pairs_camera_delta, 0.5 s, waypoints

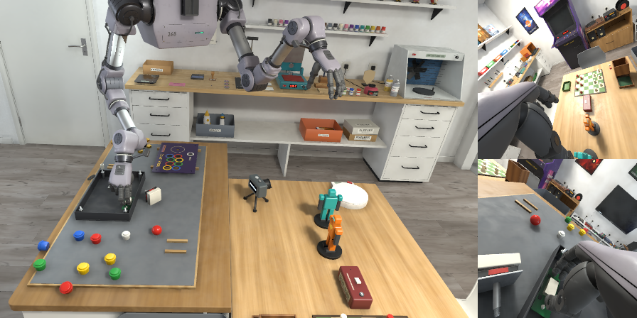R -422 150 1316, -6 87 49, 5 49 -87, 34, tips 15 22 124, 23 71 125, 5 71 125, -12 42 56, -28 39 51. L 290 -242 1223, -7 87 48, -59 -43 68, 96, tips 15 12 123, 26 -105 124, 5 -106 125, -16 -106 122, -40 -102 103. Base. Camera 1723, 7 -87 -48

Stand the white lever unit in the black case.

R: position x=+4 y=-43 z=-15 rotation rx=+0.1 ry=-13.1 rz=-3.6 grip=+2 thumb thumb_x=+0 thumb_y=-1 thumb_z=+0 index index_x=+0 index_y=+2 index_z=+0 middle middle_x=+0 middle_y=+1 middle_z=+0 ring ring_x=+0 ring_y=-2 ring_z=+8 little little_x=+0 little_y=-2 little_z=+7 | L: position x=+0 y=+0 z=+0 | base forward=+0 left=+0 turn_left=+0.0
